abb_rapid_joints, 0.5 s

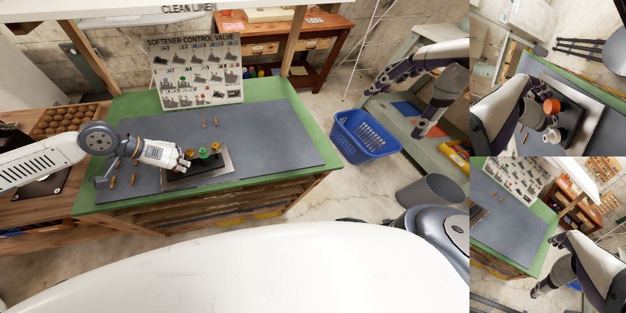R joints 72 110 -23 139 -68 87 -141, 289 -346 1195, 0 0 -100, 100 0 0, 96, tips 15 -12 123, 21 106 124, 4 106 125, -13 107 122, -28 104 102. L joints 75 63 -88 124 101 -49 -66, 416 132 923, 31 -12 -94, 37 93 0, 37, tips 16 -20 124, 24 -72 125, 6 -73 125, -10 -41 65, -21 -39 59. Torso joints 691. Base. Head -11 57. Camera 118 -13 1389, 54 -10 -84, -19 -98 0
T_ROB_R: MoveAbsJ [72.5,110.4,-22.8,139.5,-68.5,86.5,-141.3], vmax, fine, tool0;
T_ROB_R: g_MoveTo 96.0;
T_ROB_R: Set_thumb [15.0,-12.0,123.1];
T_ROB_R: Set_index [21.1,105.6,124.2];
T_ROB_R: Set_middle [4.0,106.3,125.3];
T_ROB_R: Set_ring [-12.5,106.7,121.6];
T_ROB_R: Set_little [-28.1,104.4,102.2];
T_ROB_L: MoveAbsJ [74.7,62.6,-87.6,123.6,100.6,-48.9,-66.4], vmax, fine, tool0;
T_ROB_L: g_MoveTo 37.4;
T_ROB_L: Set_thumb [15.6,-20.2,124.3];
T_ROB_L: Set_index [24.2,-72.5,125.0];
T_ROB_L: Set_middle [6.2,-72.7,125.2];
T_ROB_L: Set_ring [-9.5,-40.5,65.3];
T_ROB_L: Set_little [-21.1,-38.6,58.9];
Set_torso [690.8];
Set_base [0.0,0.0,0.0];
Set_head [-11.0,57.0];

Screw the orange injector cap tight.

T_ROB_L: MoveAbsJ [74.6,62.6,-87.4,123.4,101.2,-49.1,-67.4], vmax, fine, tool0;
T_ROB_L: g_MoveTo 26.9;
T_ROB_L: Set_thumb [15.4,-26.1,124.3];
T_ROB_L: Set_index [24.2,-68.5,125.0];
T_ROB_L: Set_middle [6.2,-66.7,125.3];
T_ROB_L: Set_ring [-9.6,-40.6,65.4];
T_ROB_L: Set_little [-20.9,-38.7,59.1];
Set_base [0.0,-0.1,0.0];
Set_head [-10.9,56.9];
